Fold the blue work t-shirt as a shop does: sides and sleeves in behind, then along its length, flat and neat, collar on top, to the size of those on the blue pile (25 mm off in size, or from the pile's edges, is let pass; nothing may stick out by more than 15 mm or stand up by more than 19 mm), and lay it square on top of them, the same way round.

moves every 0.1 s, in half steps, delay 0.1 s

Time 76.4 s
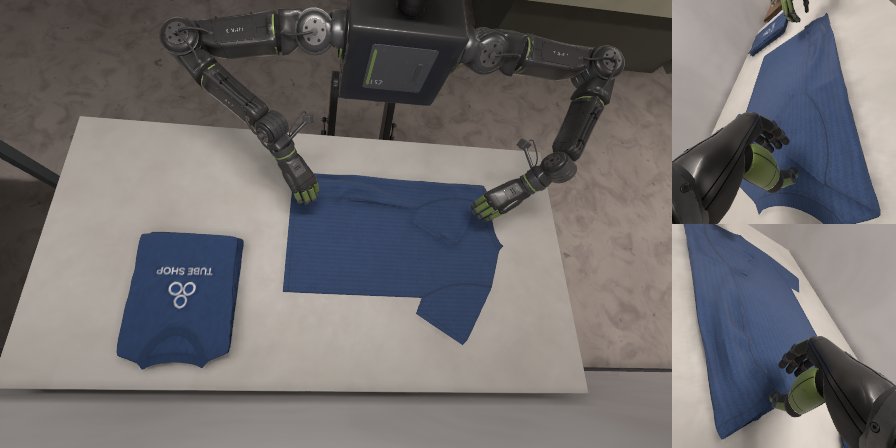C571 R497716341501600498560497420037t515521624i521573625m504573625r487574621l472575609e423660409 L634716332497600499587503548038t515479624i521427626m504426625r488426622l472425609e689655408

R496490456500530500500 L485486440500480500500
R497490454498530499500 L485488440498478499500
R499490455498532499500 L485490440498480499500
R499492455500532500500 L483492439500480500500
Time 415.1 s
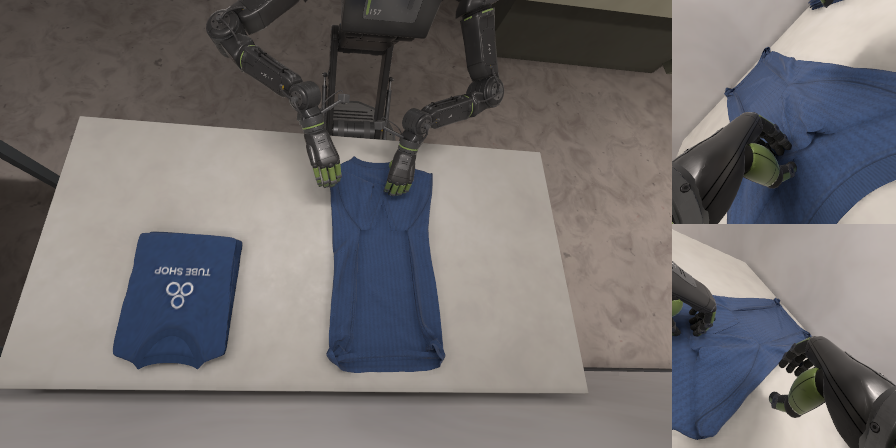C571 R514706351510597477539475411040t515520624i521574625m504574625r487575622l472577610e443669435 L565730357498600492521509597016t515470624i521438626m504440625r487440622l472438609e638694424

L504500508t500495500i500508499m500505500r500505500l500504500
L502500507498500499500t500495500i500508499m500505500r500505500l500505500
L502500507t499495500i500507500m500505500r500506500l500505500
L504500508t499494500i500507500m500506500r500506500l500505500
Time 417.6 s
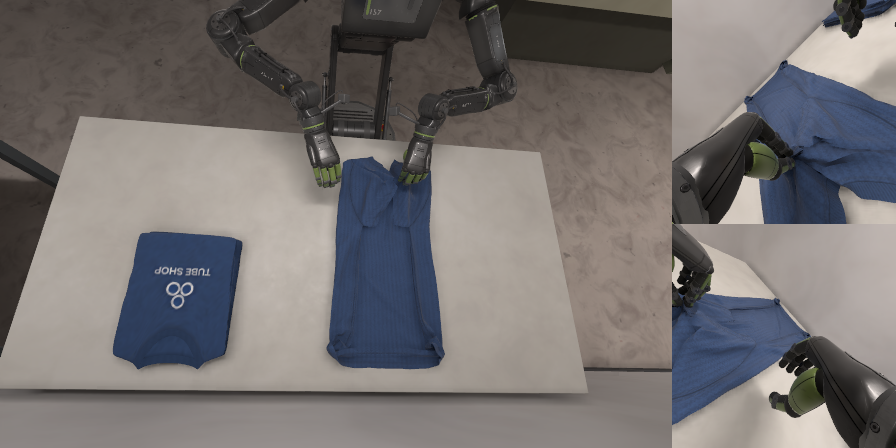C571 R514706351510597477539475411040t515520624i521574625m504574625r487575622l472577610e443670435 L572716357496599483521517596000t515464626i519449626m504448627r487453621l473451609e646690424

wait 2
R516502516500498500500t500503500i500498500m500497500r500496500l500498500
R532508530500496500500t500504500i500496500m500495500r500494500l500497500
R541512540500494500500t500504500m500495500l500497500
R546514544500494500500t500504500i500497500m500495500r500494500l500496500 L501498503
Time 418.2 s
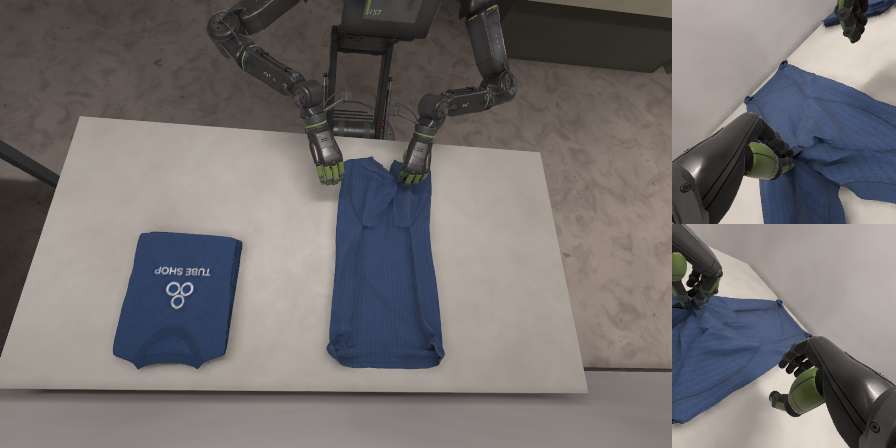C571 R518707355510597478541475412034t515522624i521572625m504571625r487571622l472574610e444671435 L572716357496599483521517596000t515464626i519449626m504448627r487453621l473451609e646690424

R550518545500494500500t500503500i500497500m500495500r500494500l500496500
R550524545502492501500t500504500i500497500m500495500r500494500l500496500
R548526544500492500500t500504500i500497500m500495500r500494500l500495500
R546528544500492500500t500504500i500497500m500495500r500494500l500495500
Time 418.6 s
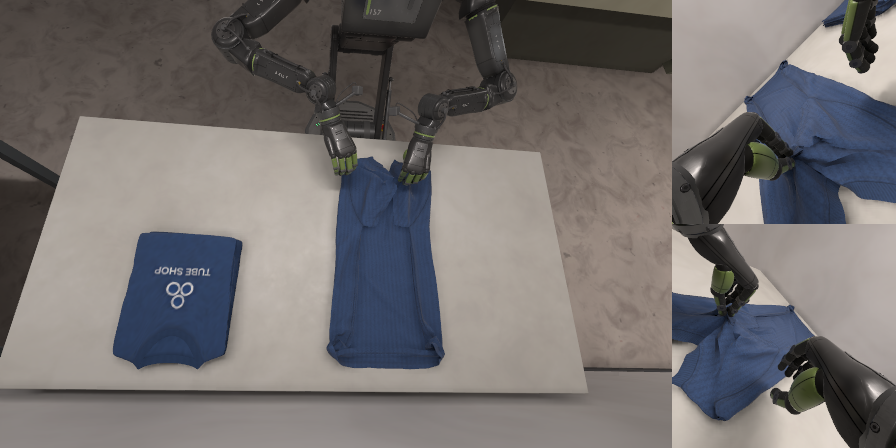C571 R529712365512597479546476414025t515527624i521568625m504565625r487564622l472570610e446676434 L572716357496599483521517596000t515464626i519449626m504448627r487453621l473451609e646690424

R545532541502492501500t500504500i500497500m500495500r500494500l500494500e517522493
R542536538501494503500t500504500i500497500m500495500l500494500e520520490
R539540535501494503500t500504500i500497500m500496500l500494500
R534540531504494501500t500504500i500497500
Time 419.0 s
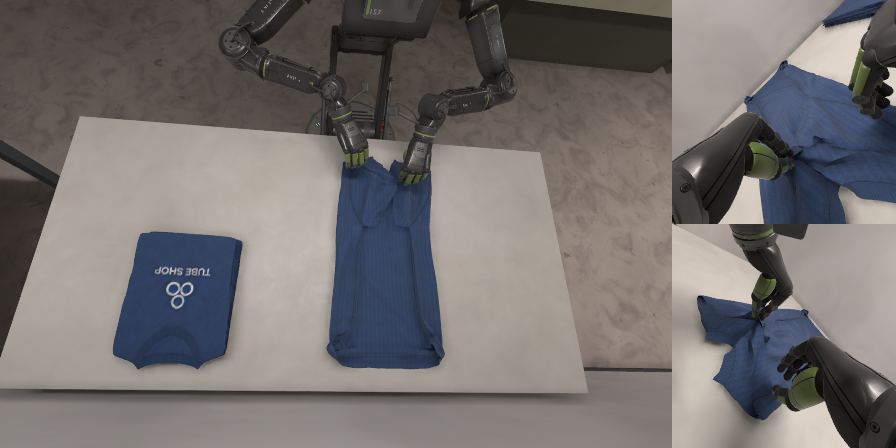C571 R538720373512597480550477417015t515531624i521564625m504558625r487557622l472562610e450681433 L572716357496599483521517596000t515464626i519449626m504448627r487453621l473451609e646690424

R526538524504496501500t499504500i500497500
R516534514502498501500t499500500i500501500
R510530508t500505498i500498499m500498499
R505524504500498500500t500502500i500497500m500499500
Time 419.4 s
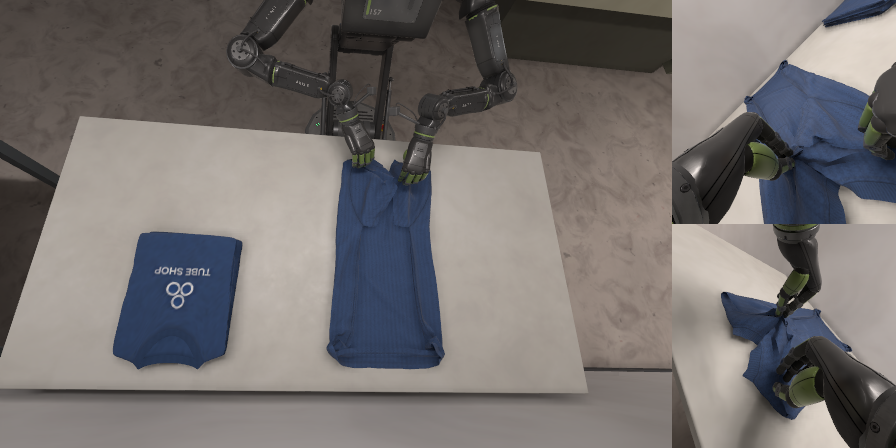C571 R543729377511598482553479418010t515535624i521562625m504557625r487557622l472559610e453686433 L572716357496599483521517596000t515464626i519449626m504448627r487453621l473451609e646690424

R501518503
R501514503t500500501i500498501m500501501
Rt500499500r500499500l501498500
R499504502t501506498i500497499m500497499r500496500l501495500
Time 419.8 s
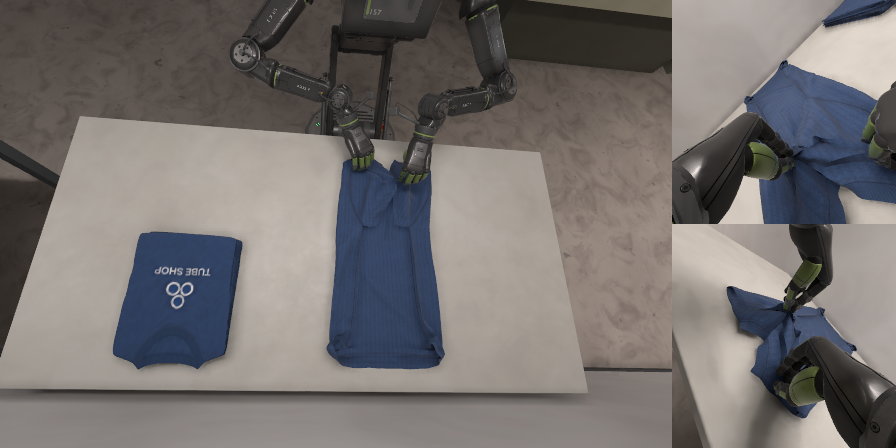C571 R543732378512598482553479418004t515538624i521559625m504556626r487557622l472559610e454688434 L572716357496599483521517596000t515464626i519449626m504448627r487453621l473451609e646690424

Rt502512496i500494498m500495498r500495500
hold
Rt500505498i500498499
Rt500502500l500499500
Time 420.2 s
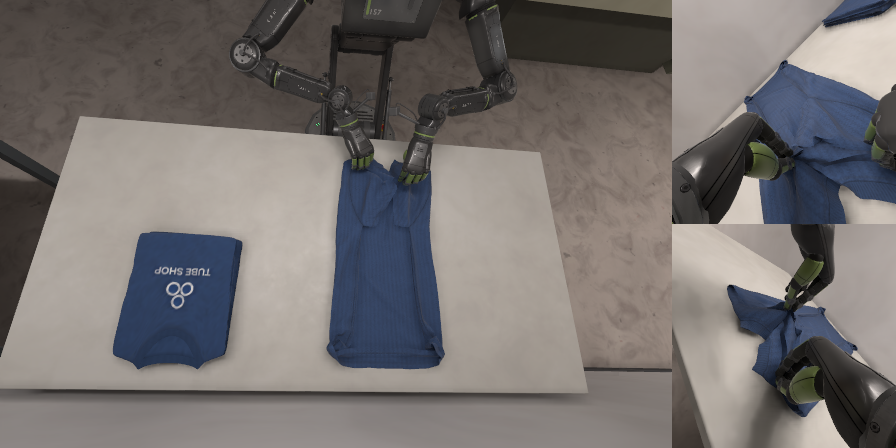C571 R543733378511598482553479418000t516546622i521556624m504552624r487552622l473554610e454688434 L572716357496599483521517596000t515464626i519449626m504448627r487453621l473451609e646690424

Rt500499500i499499499
R500498500t500498501m500500501
Rt500498501i500500501m500501501
Rt500498501
Rt500498501
Rt499497501r500499500l500499500
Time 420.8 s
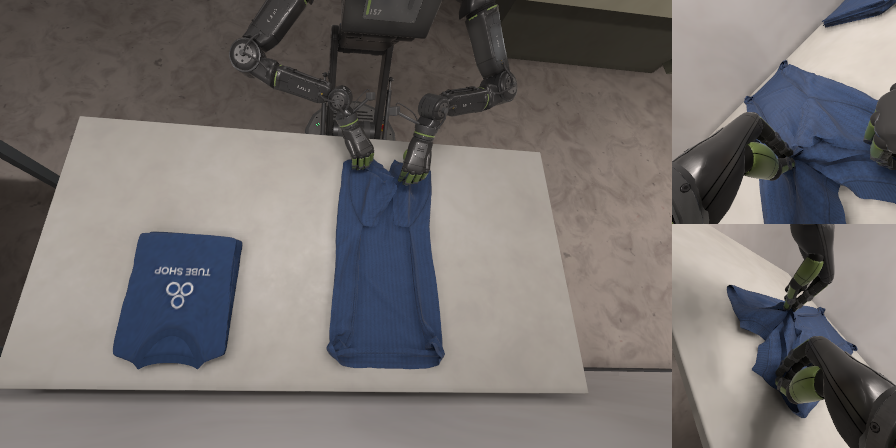C571 R543733377511598482553479418000t516544622i521557625m504553625r487552622l473554610e454688434 L572716357496599483521517596000t515464626i519449626m504448627r487453621l473451609e646690424

Rt499496501 Lt502481493i501510496m500507496
Ri500501500 Lt502484495i501509497m500506497
Lt501486495i500508497
Lt501487496i499506498
Rt500497501 Lt501488497m500501500
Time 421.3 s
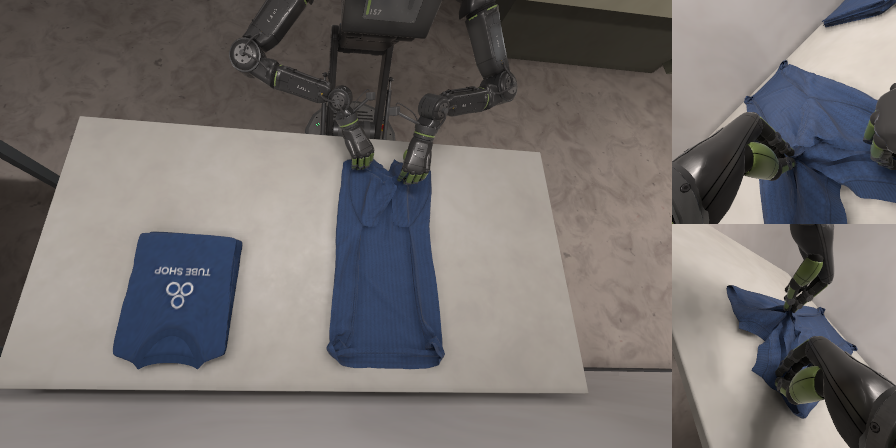C571 R543733377511598482553479418000t516543623i521558625m504553625r487551622l473553610e454688434 L572716357496599483521517596000t515464625i521450626m504452625r487453621l473451609e646690424

Lt501489497i499505498
hold
R497500503t500496501 Lt501490497
R492500504
R489500502 Lt501490497
R484502503
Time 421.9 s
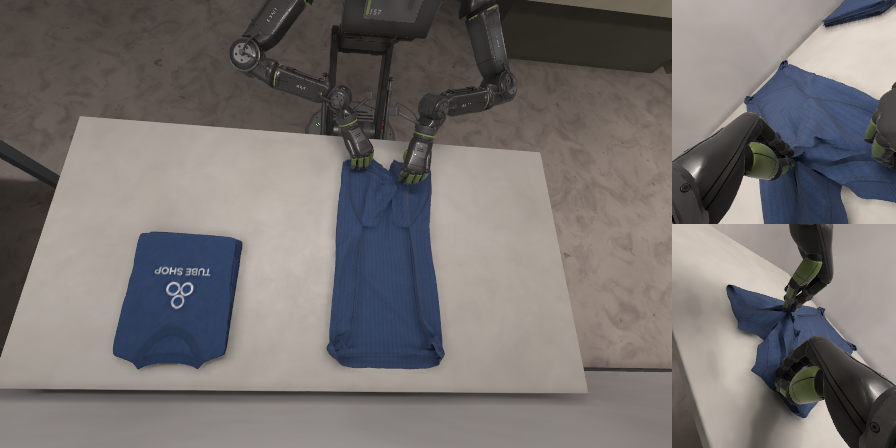C571 R542733378512598482553479418000t516542623i521558625m504553625r487551622l473553610e453687435 L572716357496599483521517596000t515464626i521450625m504452625r487453621l473451609e646690424

R480502503 Li500504499
R480502503
R480500503
R483500505
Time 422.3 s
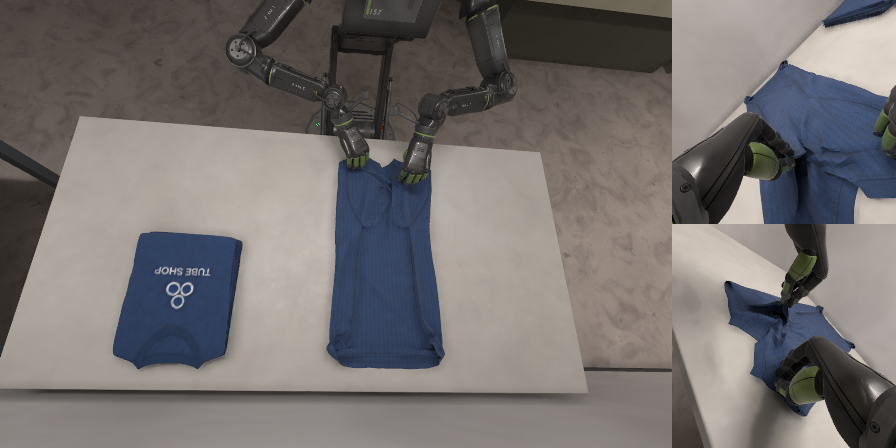C571 R538733378512598482553479418000t516542623i521558625m504553625r487551622l473553610e449686437 L572716357496599483521517596000t515464625i521450626m504452625r487453621l473451609e646690424

R488502504
R493502502t499498501 Lt501491498
hold
hold
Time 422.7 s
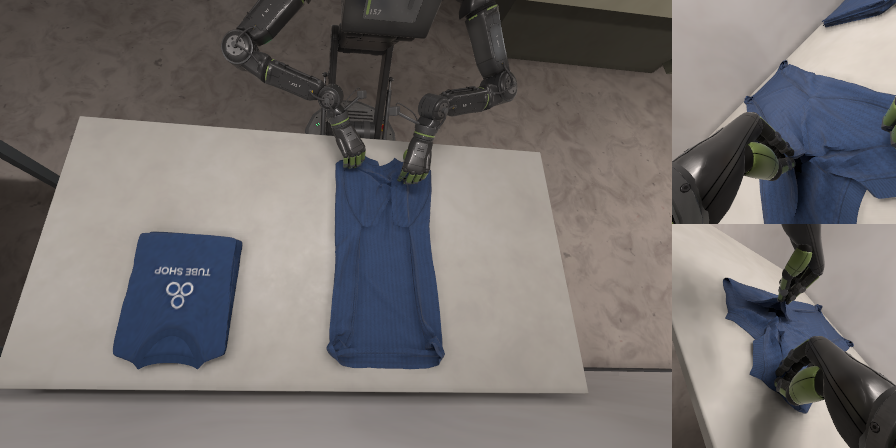C571 R536733378512598482553479418000t516543623i521558625m504553625r487551622l473553610e448686438 L572716357496599483521517596000t515464626i521450626m504452625r487453621l473451609e646690424

hold
R497500501t499497501 L506486500498500499500t501489497i499506498
R493500502 L515474499t501484495i499509497m501503499
R492502504 L523464500497500501500t502478492i499512495m501504498
R492502506 L528462499497500501500
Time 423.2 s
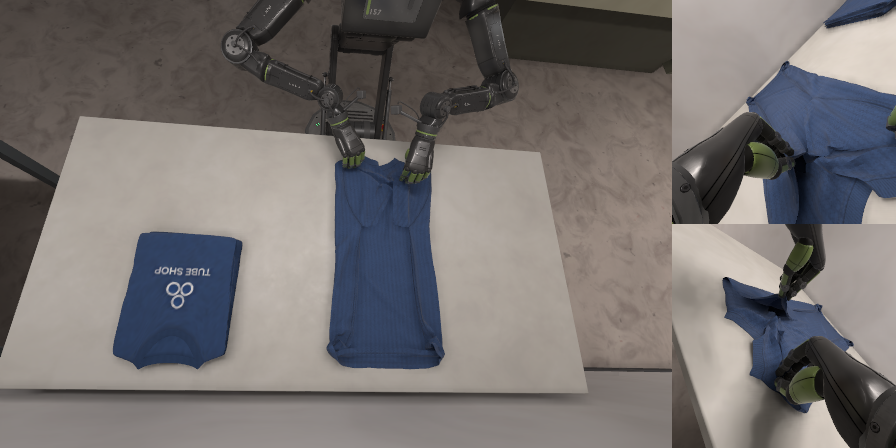C571 R535733378512598482553479418000t516543623i521558625m504553625r487551622l473553610e448685438 L574712357496598482521518596000t515463625i521449626m504452625r487453621l473451609e648688425

R490500505 L535460497497500501500i498513495m500504498
R490500503 L539458497497500501500
R490502503 L544458496496498501500t503481493
R492502504 L548460496
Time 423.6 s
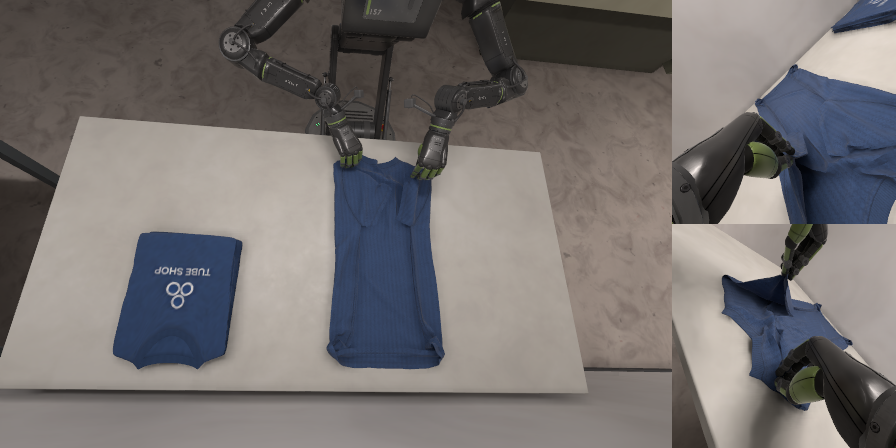C571 R534733379512598482553479418000t516543623i521558625m504553625r487551622l473553610e446685440 L582704356495598480520520596000t514460625i523449626m504454624r487453621l473451609e655684426

R492502504 L553464495498498499500
R492502504 L557464495497498501500i497514494
R492502504 L556468497497498501500e539478522
R492502504 L556472498496498499500e537476522
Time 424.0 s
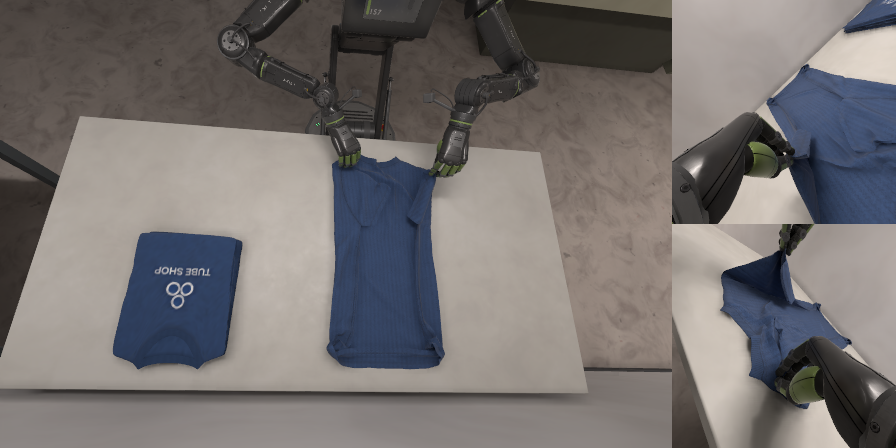C571 R532733379512598482553479418000t516543623i521558625m504553625r487551622l473553610e445684441 L594696354495597478519522596000t513459625i522448626m504454624r487453621l473451609e662679430

R494502504 L549478498498498499500
R494502504 L541482498497498501500
L523488500
hold
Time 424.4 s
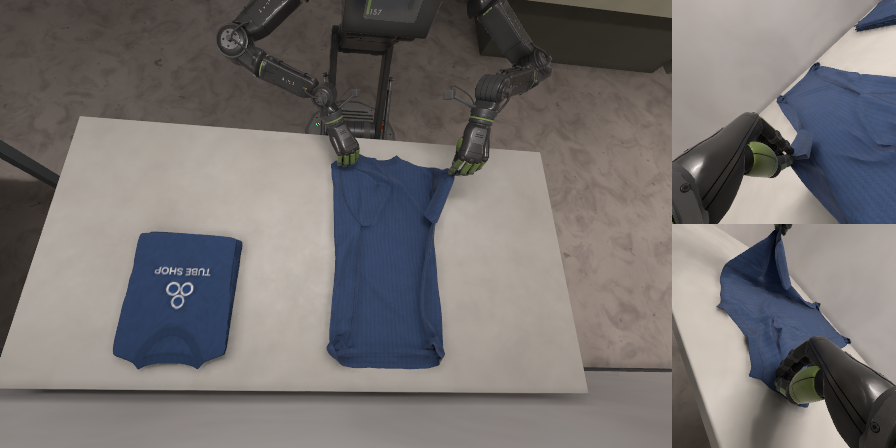C571 R531733379511598482553479418000t516543623i521558625m504553625r487551622l473553610e444684441 L604692353495597476517524595000t513459624i522447626m504454625r487453621l473451609e668676434

hold
hold
hold
hold
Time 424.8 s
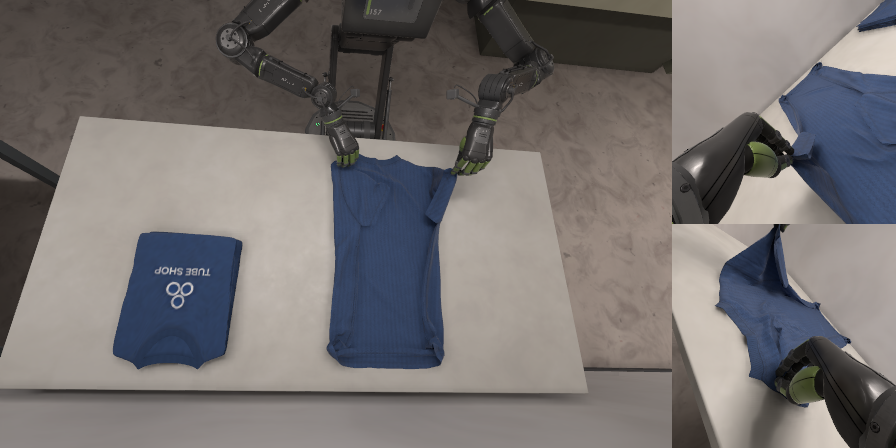C571 R531733379512598482553479418000t516543623i521558625m504553625r487551622l473553610e444684441 L604692353495597476517524595000t513459624i522447626m504454625r487453621l473451609e668676434

L497498501
hold
L497498501
hold
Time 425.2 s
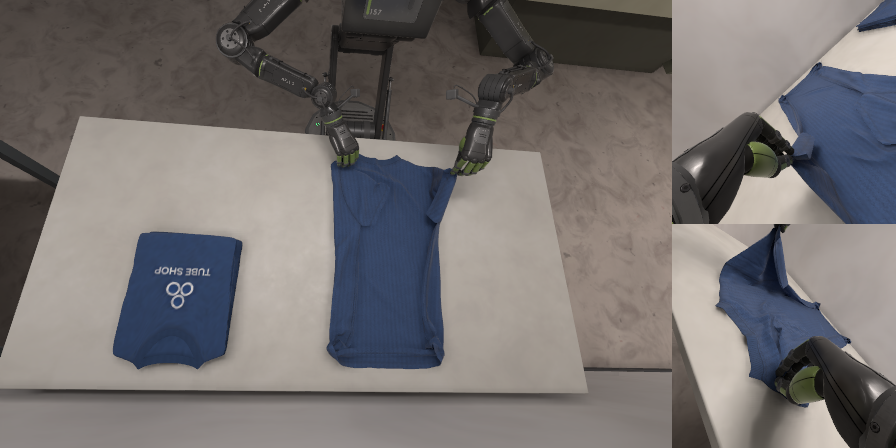C571 R531733379511598482553479418000t516543623i521558625m504553625r487551622l473553610e444684441 L604692353495597476517524595000t513459624i522447626m504454625r487453621l473451609e668676434

hold
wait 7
L514502503500498500500
L528506504
L541510504500498500500
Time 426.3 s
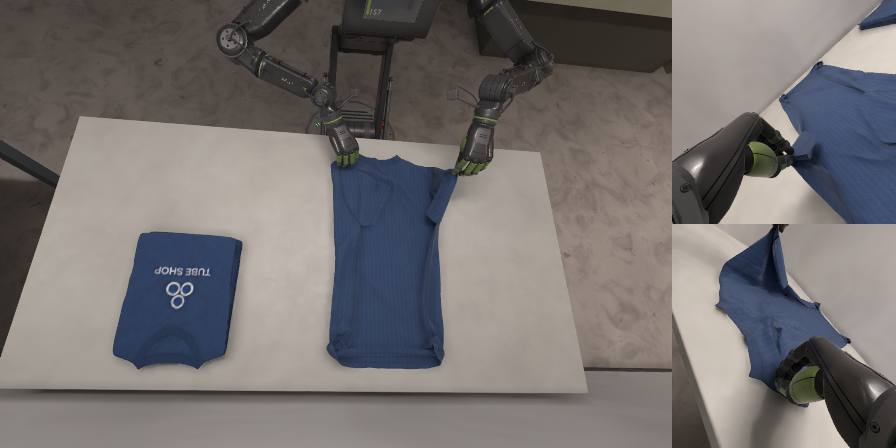C571 R531733379512598482553479418000t516543623i521558625m504553625r487551622l473553610e444684441 L607693353496597476516524596000t513459624i522447626m504454625r487453621l473451609e669676436

R497500501 L547514504
L549518505500496500500
R497502503 L551520505
R497502503 L553522506500496500500
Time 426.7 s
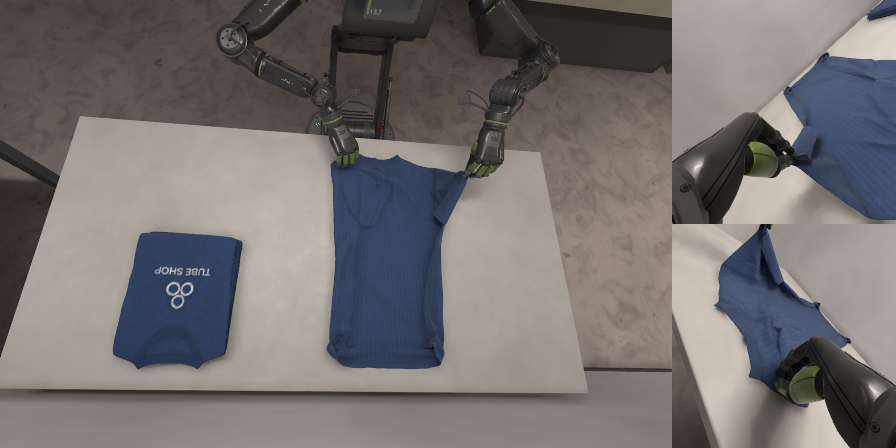C571 R531733379511598482553479418000t516543623i521558625m504553625r487551622l473553610e444684441 L618697354496597476514524596000t513459624i522447626m504454625r487453621l473451609e675676443

R495502502 L553526506498496499500
L551530505499496497500
L550530507501496498500
R495502502 L546530508500496500500
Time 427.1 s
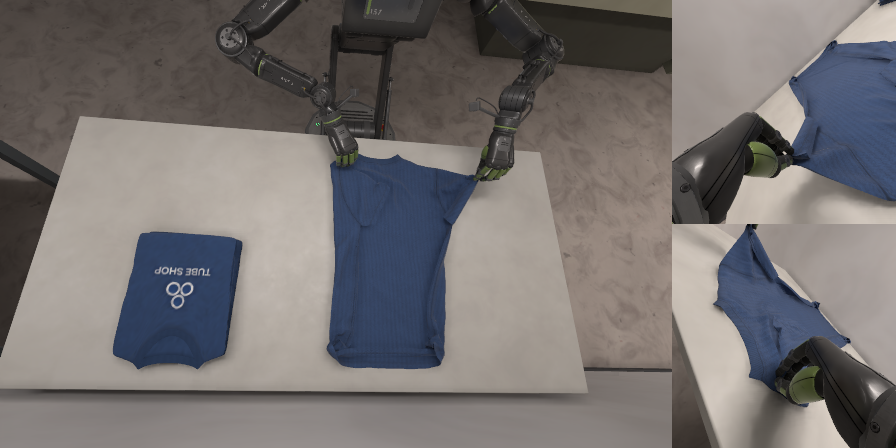C571 R531733379512598482553479418000t516543623i521558625m504553625r487551622l473553610e444683442 L629704355497597476511524596000t513459624i522447626m504454625r487453621l473451609e680675451

L540528508500496500500
L532526505500496500500
R497502503 L526522505
L513510505500498500500
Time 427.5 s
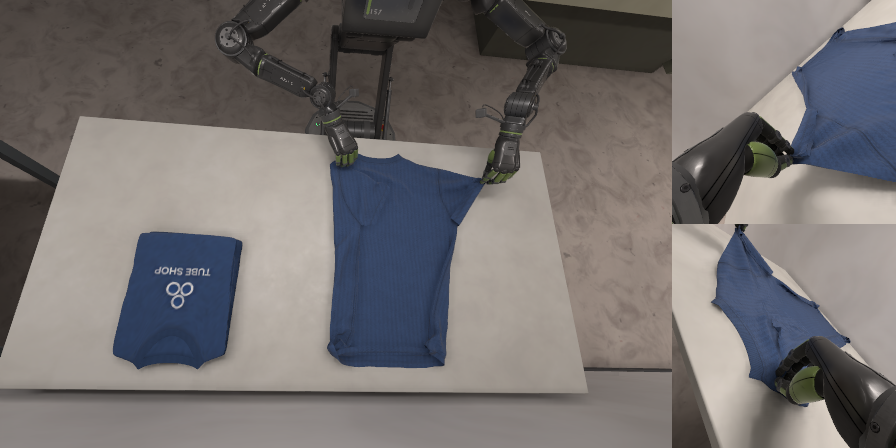C571 R530733379512598482553479418000t516543623i521558625m504553625r487551622l473553610e444683442 L637711356497597476509524597000t513459624i522447626m504454625r487453621l473451609e682675456

hold
hold
hold
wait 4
R497494503 L496496501
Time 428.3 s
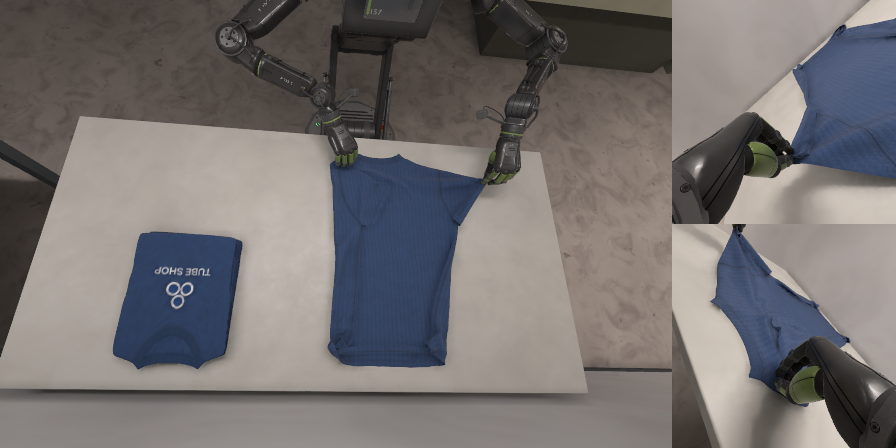C571 R530733379511598482553479418000t516543623i521558625m504553625r487551622l473553610e444683442 L637711356498597476508524597000t513459624i522447626m504454625r487453621l473451609e682675456

R497486501t499493502i500503501m500503501r500503500l499503500 L494496500
R500478500t499486502i500509501m500512501r500511500l499508500e499484491 L494498500
R503474499t500481501i500514500m500517500r500521500l499518500 L496498501
R506476496500502500500t500484500i500513499m500512499l500519500 L497498501
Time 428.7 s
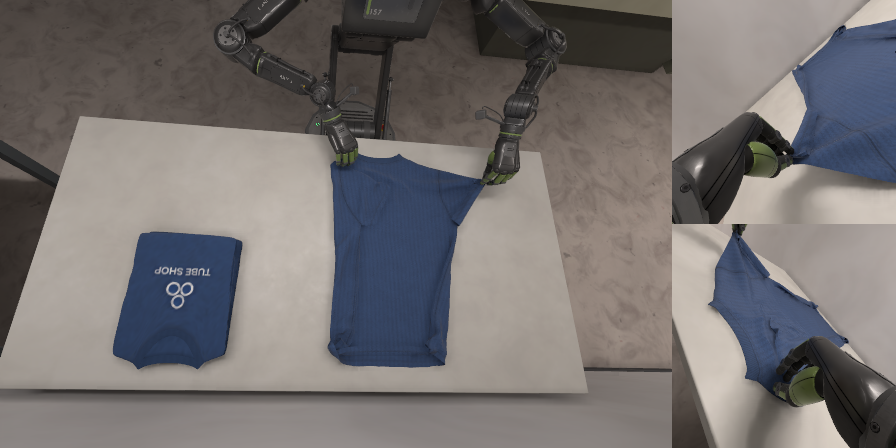C571 R530729379511598482553479418021t515529625i521566626m504564626r487562622l471562610e443681441 L636711355498597476508524597000t513459624i522447626m504454625r487453621l473451609e682675455

R512476491502506501500m500511499r501509499l500511500 L497498503
R526474481502510501500m500506500r500506500l501508499
R540474472501512503500
R553478464501512503500r500503500
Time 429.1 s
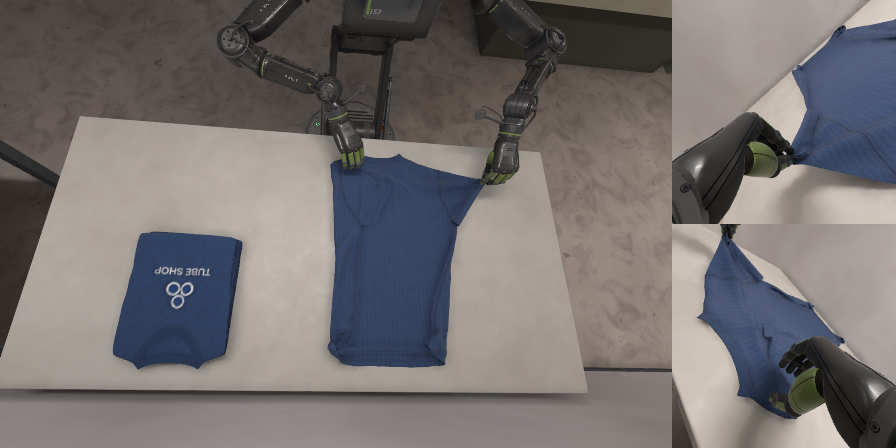C571 R536724375509598483548481414039t515520625i521574625m504574625r487574622l472576609e449682434 L636711356498597476508524597000t513459624i522447626m504454625r487453621l473451609e682676455

R563480459502514501500
R560486462502514501500
R554490466502514501500
R547496470502514501500
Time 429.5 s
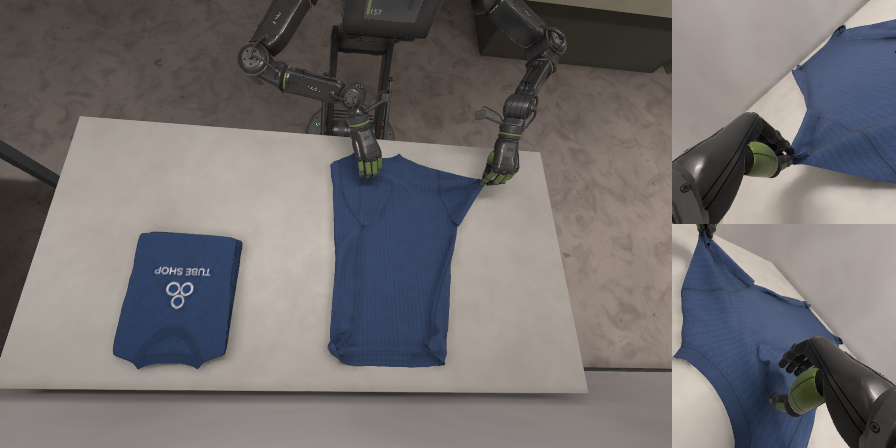C571 R549721366507599484539483409040t515519625i521574625m504574625r488575622l472577609e464684423 L636711355498597476508524597000t513459624i522447626m504454625r487453621l473451609e682676455

R541500474501512503500e557500469 L497496501
R535502478501512503500e552498474
R532502482502512501500e545500480
R527506484502510501500
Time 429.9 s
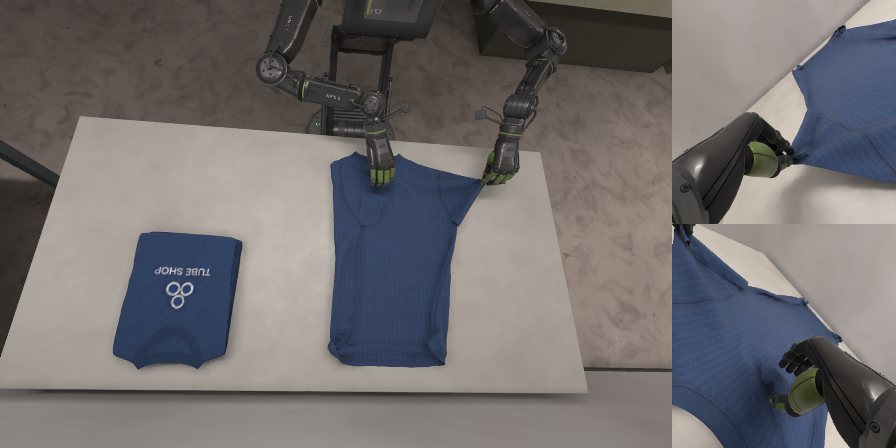C571 R557722361504599486530485406040t515519625i521574625m504574625r488575622l472577609e476685417 L636711355498597476508524597000t513459624i522447626m504454625r487453621l473451609e682676455

R522504486502506501500
R510502495500504500500
hold
hold
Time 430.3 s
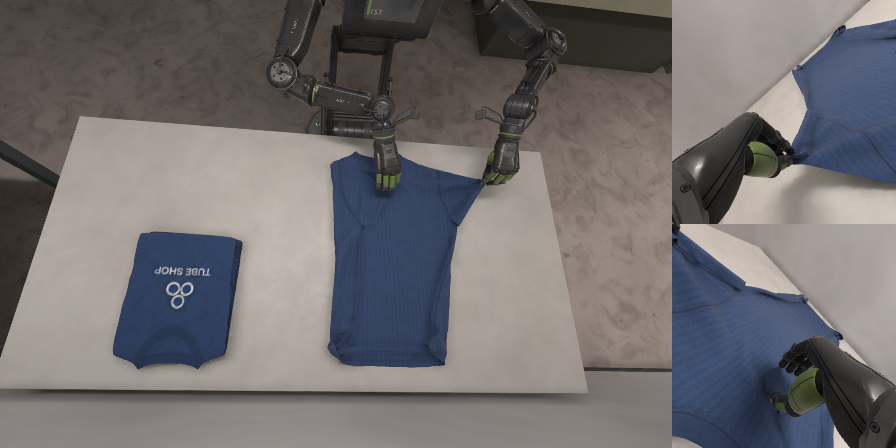C571 R560723359503599487527486405040t515519625i521574625m504574625r488575622l472577609e480685416 L636711355498597476508524597000t513459624i522447626m504454625r487453621l473451609e682676455

hold
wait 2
R498498499
hold
R497498501
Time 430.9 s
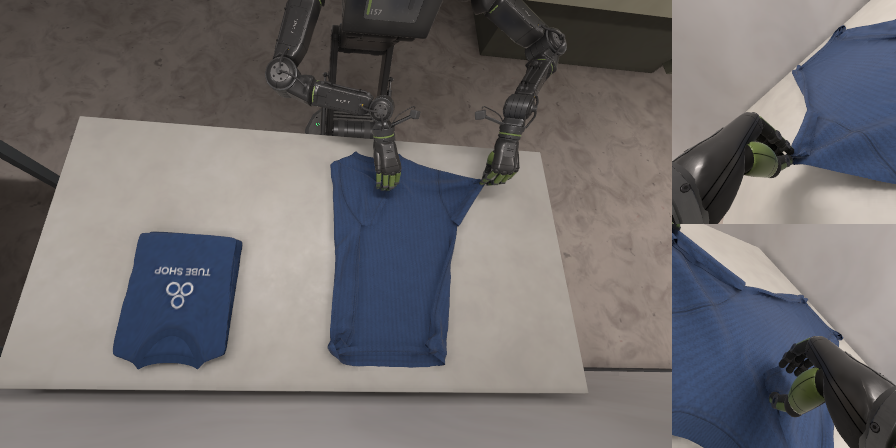C571 R560723358503599486527486405040t515519625i521574625m504574625r488575622l472577609e480685416 L636711355497597476508524597000t513459624i522447626m504454625r487453621l473451609e682676455

hold
hold
R497502501502502501500t500504499r500498500l500498500 L487486502
R499506502t501508499i500497500m500498500 L473472499500502500500
R499508504504504499500t500503500i500499500m501500500 L461464497500504500500
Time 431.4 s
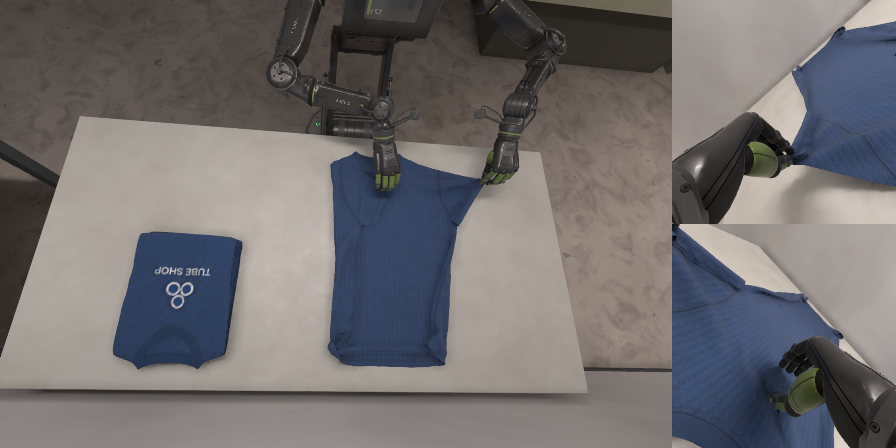C571 R560724358503599487526487404035t515523624i521574625m504574625r488574622l472576609e481685416 L634708355497597476509524597000t513459624i522447626m504454625r487453621l473451609e681676454

R499508504504506499500t500505500i500497500m500498500 L456462497500504500500e488496473
R499510502504506501500t499496500i500500501m500499500 L452464498500506500500
R499512502504506501500t500496500 L450466497500506500500
R499512502504506501500 L448470497500504500500
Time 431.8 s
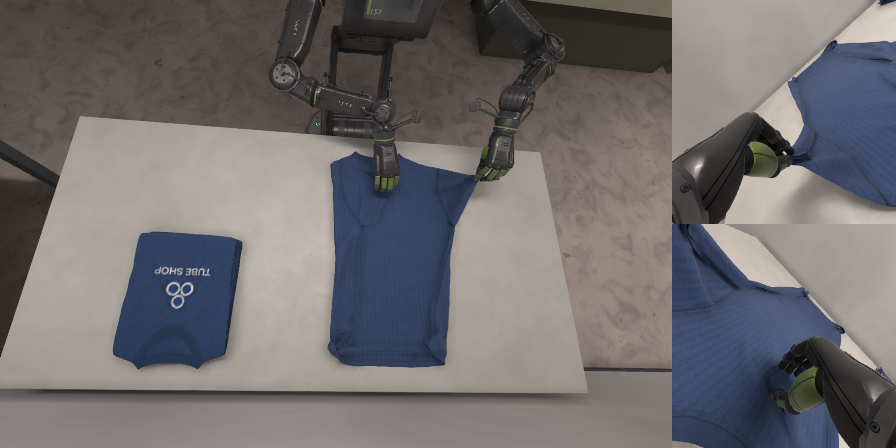C571 R560727359502600491522490403035t515523624i521573626m504572625r488573622l472575609e483686416 L624701354496597476513524596000t513459624i522447626m504454625r487453621l473451609e677675447

R500510500504504501500i500500499 L448472497498504499500
R500510500504500501500 L450478497498504499500
R500510500504500501500 L453482496500504500500
R500508500 L459486496
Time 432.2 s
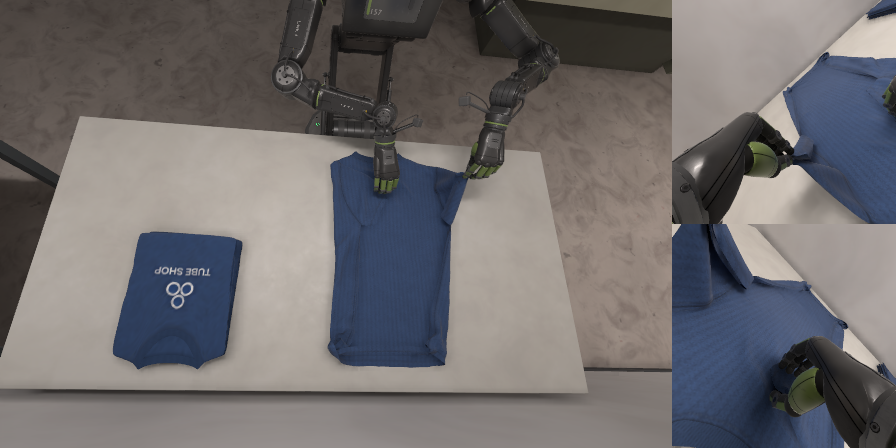C571 R561730358501600494520494402036t515521624i521572625m504572625r488573622l472575609e485687416 L613696353496597476516524596000t513459624i522447626m504454625r487453621l473451609e672677440

R498506499503500499500 L468490499500502500500
L480494502
R497498501500500500500
R499498502
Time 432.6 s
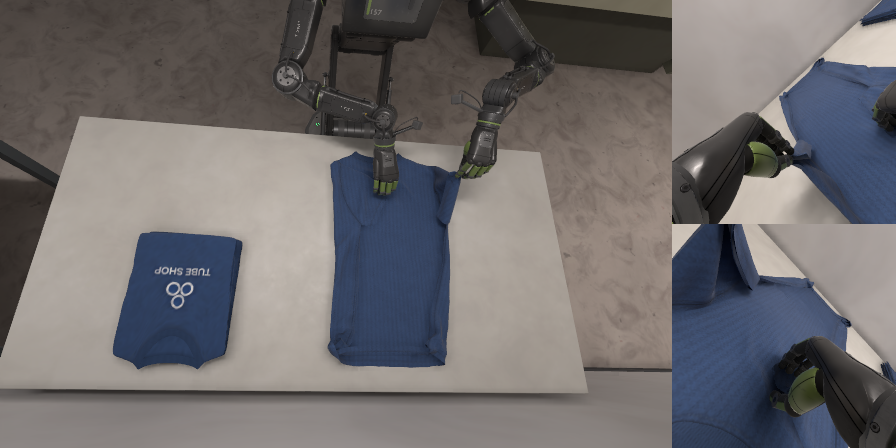C571 R561731358501600495520495402036t515521624i521572625m504572625r488573622l472575609e485687416 L609695353496597476517524596000t513459624i522447626m504454625r487453621l473451609e670677437

hold
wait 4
R498496499t500504500i500497500m500495500r500495500l500494500
R499496497
R499498496t500504500i500497500m500495500r500495500l500494500
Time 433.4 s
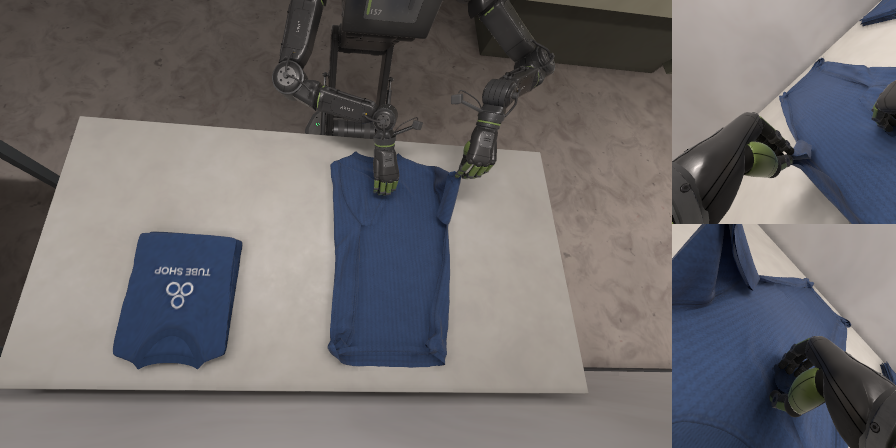C571 R561731358501600495520495402032t515523624i521571625m504569625r488570622l472572609e485687416 L609695353496597476517524596000t513459624i522447626m504454625r487453621l473451609e670677437

R499498496t500503500i500497500m500495500r500495500l500495500
R501496496t500503500i500497500m500495500r500495500l500495500
R501496498t500503500i500497500m500495500r500495500l500495500
R499498497t500504500i500497500m500495500r500495500l500495500
